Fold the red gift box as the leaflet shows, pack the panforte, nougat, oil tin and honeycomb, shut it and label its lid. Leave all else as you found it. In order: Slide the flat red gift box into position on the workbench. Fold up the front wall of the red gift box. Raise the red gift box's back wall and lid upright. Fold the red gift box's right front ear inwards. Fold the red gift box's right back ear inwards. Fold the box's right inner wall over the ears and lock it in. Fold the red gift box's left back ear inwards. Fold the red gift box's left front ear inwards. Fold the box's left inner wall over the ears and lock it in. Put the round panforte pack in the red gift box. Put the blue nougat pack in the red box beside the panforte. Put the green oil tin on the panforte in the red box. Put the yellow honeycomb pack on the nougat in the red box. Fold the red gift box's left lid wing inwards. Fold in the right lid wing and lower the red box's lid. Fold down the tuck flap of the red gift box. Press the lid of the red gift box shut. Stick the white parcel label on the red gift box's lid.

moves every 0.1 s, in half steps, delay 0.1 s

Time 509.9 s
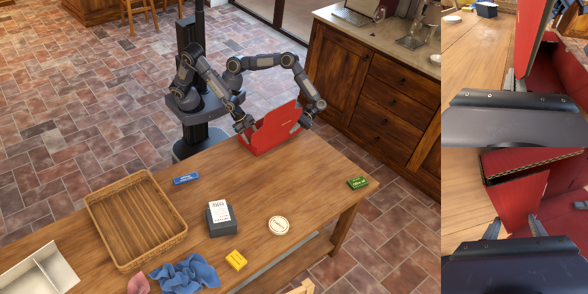C545 R535823588550582471578474557060e457718630 L585825605424536446441497581003e588763690

R498528500478500530500
R496528499478500528472
R491528496486500518500
R492530499
R493534497502498500495
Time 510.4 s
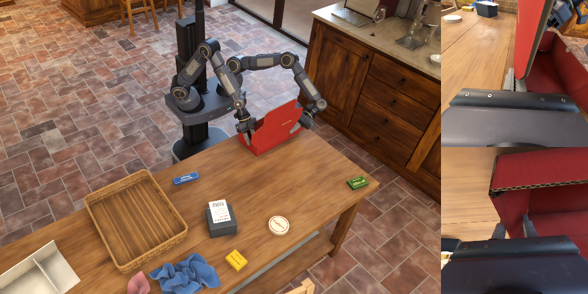C545 R534829587531584456581501559032e476720647 L586825606424536446441497581003e588763691

R491534494502500500500
R493524497
R494508499502500500480
R492500499
R489498496500500500500
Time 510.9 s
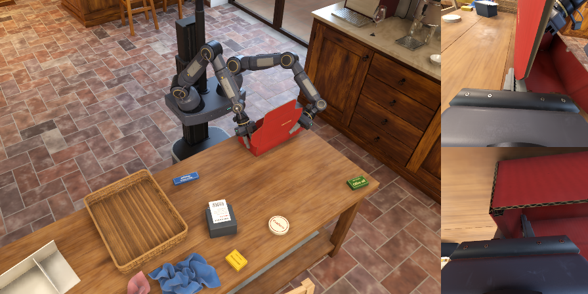C545 R533834586532585458581500559025e479723645 L585825605424537446441497581003e588763690

R487496493
R487496493497500504490
R493498495497500504491
R494500497498500502493
R496500499500500502493
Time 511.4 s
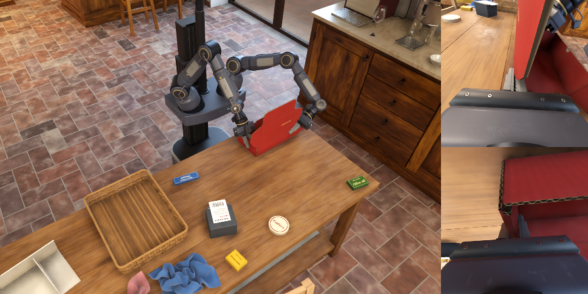C545 R531833585532585458581499559014e477722644 L584825605424537446441497581003e588763690

R496500499500500502493
R496500499498500502493
R498500500498500502495
R498500500500500500495
R498500500500500500495
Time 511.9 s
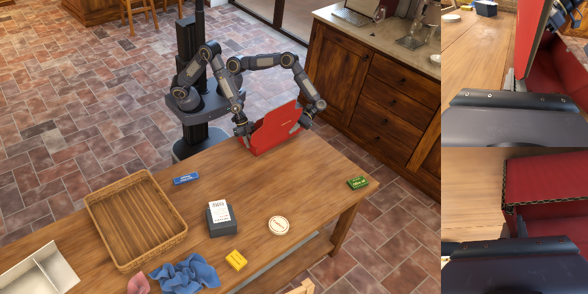C545 R531833585531585457580500559009e477722644 L585825605424537446441497581003e588763690

hold
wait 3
R500510500
R500520498
R500528498
R500536498
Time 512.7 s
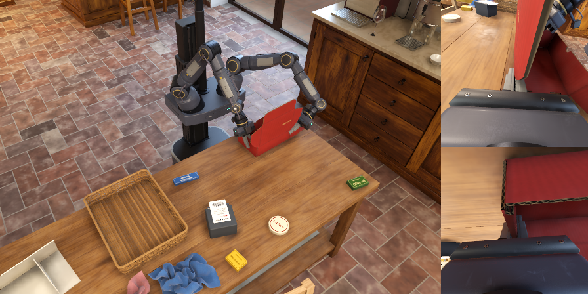C545 R531834585531585457580500559009e478722643 L585825605424537446441497581003e588763690

R498540498
R498542498
R498536498
hold
hold
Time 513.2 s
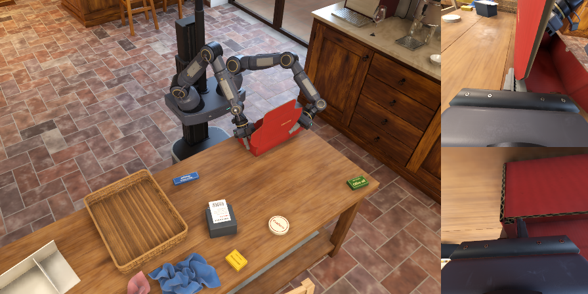C545 R531836584531585457581500559009e480724643 L585825606424537446441498581003e588763690

hold
R498516498 L500498498500500498523
R498504498
R498500498
L501496504
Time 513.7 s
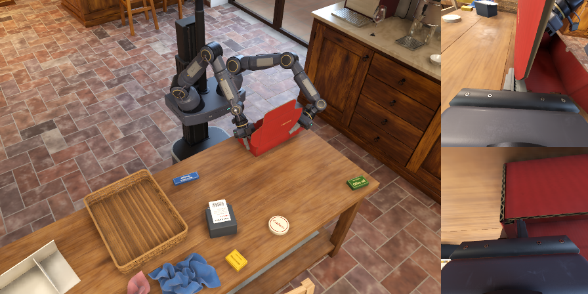C545 R531836584531585458581500559009e479724643 L585825605424537446441497581003e588763690

L517492517503500496500
L535486533503500496494
L551482544505500493500
L562484548507500487500
L564488547502504478500
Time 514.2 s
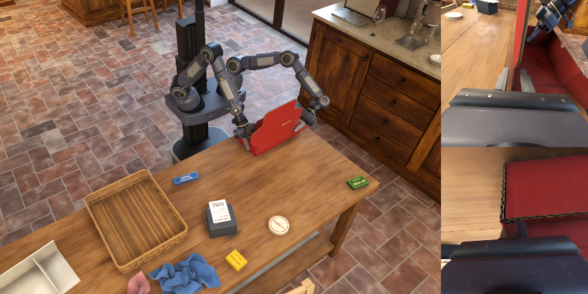C545 R531836584531585458581500559009e479724643 L592823611426540447441497581026e589761693

L560494540492510468500
L545500523472520452500
L526508505452528440500
L518512493443534434500
L516514491444536432500
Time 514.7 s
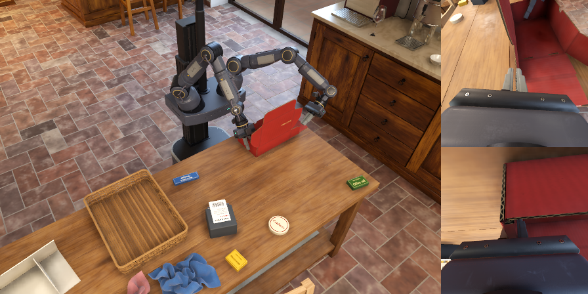C545 R531836584531585458581500559009e479724643 L606822619437556446457532584005e589758698

L513514486444534432500
L509512485444534432500
L507510487444536432500
L501510484445536435500
L485512473460524454500
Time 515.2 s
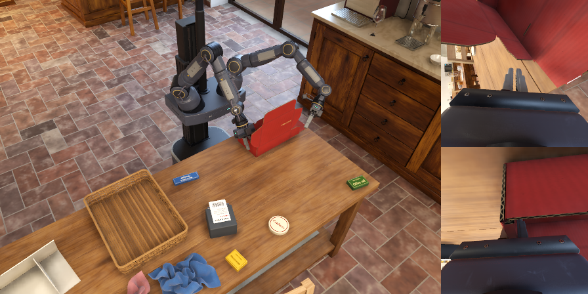C545 R531836584531585458581500559009e479724643 L610826615454558433520580556005e591755707

L466516465477514473500
L458514486488506488500
L458508519
L459502543500500500500
L454498552
